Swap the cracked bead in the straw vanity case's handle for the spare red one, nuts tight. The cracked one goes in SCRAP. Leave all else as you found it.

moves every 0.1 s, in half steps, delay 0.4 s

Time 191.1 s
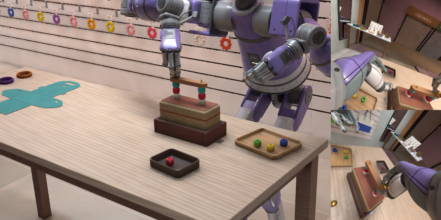C521 R502629676500600500472500404014t515532624i524560625m506562625r490540559e470585762 L556623641422557525531500595022t515479624i515427625m506457574r490460566e651647680

R502500499501578502500t501505499i499497499m500497499
R502500499503534501500t499500500i501500500m500501500r500499500
R503500501502490499500t500499500i500501500m500501500r500499501
R501500502502454499500t500499500i500502500m500502500e473496531
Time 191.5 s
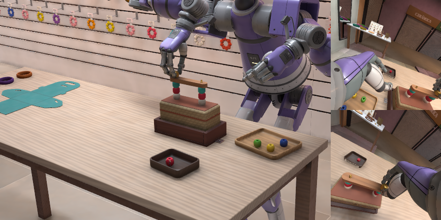C521 R502629676500600499410500456014t515532624i524560625m506562625r490541557e482579747 L556623641422557525531500595022t515479624i515427625m506457574r490460566e651647680

R501500502500422500500t500498500i500502500m500502500
R500500500500400500500t500496500i500505500m500504500
R498500501499390498500t500495500i499506500m500505500r500499504e437526576
R498500501499388498500r500499506
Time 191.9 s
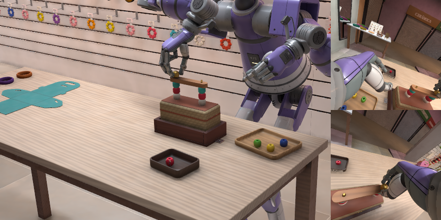C521 R503629676500600500405500470018t514530624i525562626m506564625r490541557e482579747 L556623641422557525531500595022t515479624i515427625m506457574r490460566e651647680

R499500503499390498500t501498500r500499506
R498500501499396498500r500500504
R497500499499398498500
R497500499500396500500
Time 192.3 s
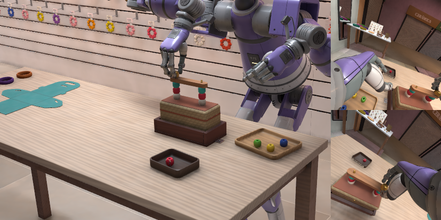C521 R503629676500600500440500420026t514527624i524567626m506567625r490541559e473582757 L556623641422557525531500595022t515479624i515427625m506457574r490460566e651647680

R497500499500396500500t500505500i500494500m500495500r500500501
R499500498502392499500t500509500i500489500m500489500
R499502498499410498500t500503499i500498499m500498499
R500502500499446498500t500507498i499497498m500498498r500501499
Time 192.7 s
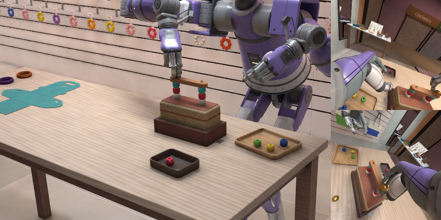C521 R502629676500600500523500403030t515525624i524569626m506569625r490540565e465595766 L556623641422557525531500595022t515479624i515427625m506457574r490460566e651647680

R500500500500480500500t501512496i499496498m500497498r500500497
R500498500t501515496i499493498m500494498
Rt501513496r500500497
Rt501513496m500494498r500500497
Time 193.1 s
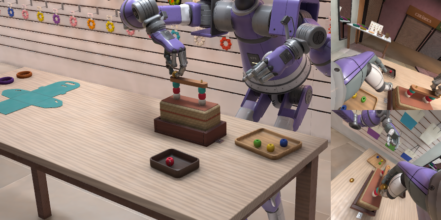C521 R502629676501600500579499439019t515530624i524563625m506564625r490540566e469601757 L556624641422557525530500595022t515479624i515427625m506457574r490460566e651647680

Ri499493498r500500497
R502500499500512500500r500500497
R500500500501538502500r500501497
R500500500501566502500e480478541
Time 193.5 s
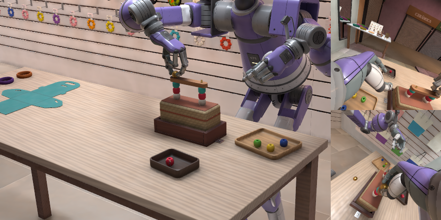C521 R502629676501600500582499443016t515533624i524563625m506563624r490540563e469601756 L556623641422557525531500595022t515479624i515427625m506457574r490460566e651647680

R501500502500586500500
R501500502500598500500r500501498
R502500499500602500500
R502500499500604500500
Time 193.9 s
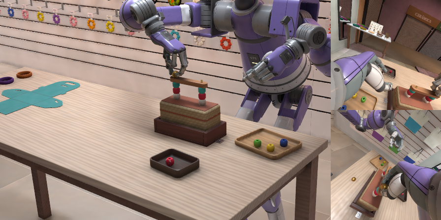C521 R502629676500600501570500429015t515532624i524562625m507562624r490541558e467599761 L556623641422557525531500595022t515479624i515427625m506457574r490460566e651647680

R502500499500606500500r499501499e524446477
R502500499500610500500
R502500499498612501500
R502500499500614500500e561466425
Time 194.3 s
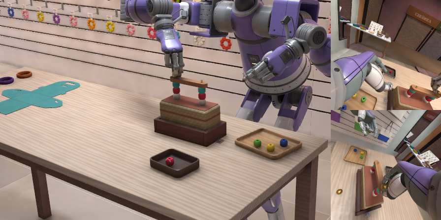C521 R502629676500600501506501400015t515532624i524562625m507563625r490542556e466590765 L556623641422557525531500595022t515479624i515427625m506457574r490460566e651647679

R502500499501614502500
R502500499501604502500t501510497i499495499m499496498
R502500499500570500500t500503499i500498499m500498499e548492452
R500500500502526499500t500499500i500501500m500501500
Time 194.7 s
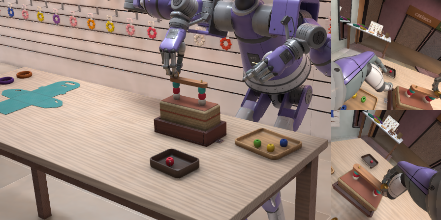C521 R503629676501600500432500427015t515532624i524562625m507563625r489543555e476581754 L556624641422557525531500595022t515479624i515427625m506457574r490460566e651647680

R501500502502480499500t500499500
R501500502502448499500t500498500i500502500m500502500
R501500502500418500500t500498500i500502500m500502500
R500500500500396500500t500497500i500503500m500504500e437518571
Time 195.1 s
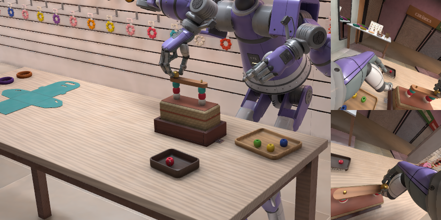C521 R503629676500600499402500479017t515532624i524563625m506563625r489543555e485579744 L556623641422557525531500595022t515479624i515427625m506457574r490460566e651647680

R498500501500388500500i500502500
R498500501499390498500t500497500i500502500r500499503
R498500501499388498500r500499505e455546558
R498500501499390498500t500498500i500501500r501499505
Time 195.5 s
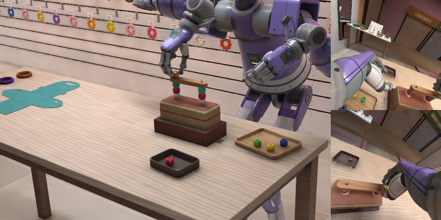C521 R503629676500600500415500447021t515530624i524565625m506565625r489543555e479580750 L556623641422557525531500595022t515479624i515427625m506457574r490460566e651647680

R497500499499392498500i500501500r501499506
R497500499499398498500t500499501r500499506
R497500499499398498500t500505501i500495501m500494501
R499502498500394500500t501508501i500492501m500493501e520530450
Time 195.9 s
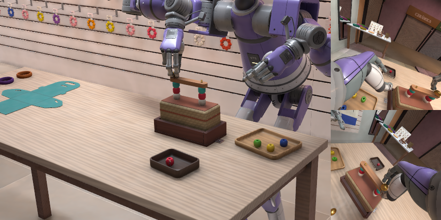C521 R503629676499600501491500400027t515526624i524568625m506568625r489542559e466590766 L556623641422557525531500595022t515479624i515427625m506457574r490460566e651647680

R499500498500420500500t501506499i499498500m500497500
R502498499500462500500t500502499i500497499m500499499
R501500502500508500500t500504499i500496499m500497499
R500500500500544500500t500510498i499493499m500494499r500500499
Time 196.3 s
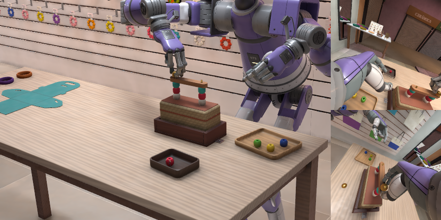C521 R502629676500600500563500422023t515528625i524566626m506565626r490541566e467599760 L556623641422557525530500595022t515479624i515427625m506457574r490460566e651646680

R500500500500572500500t501516496i499492498m500492498r500500497
R501500502501592502500t502517495i498492498m499492497e485460546
R501500502501598502500m499492496r500500497
R500500500500604500500i498492497m499491496r500500497
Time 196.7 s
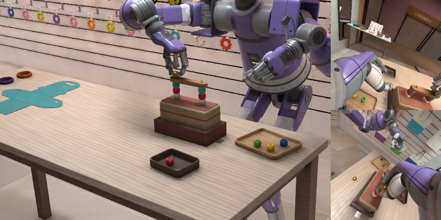C521 R502629676500600500576500435017t515531624i524561625m506563625r490541566e467599760 L556623641422557525531500595022t515479624i515427625m506457574r490460566e651646680

R502500499499606498500
R502500499498610501500t502516495r500501497e528450471
R502500499500612500500
R502498499500612500500r500501497e555454435
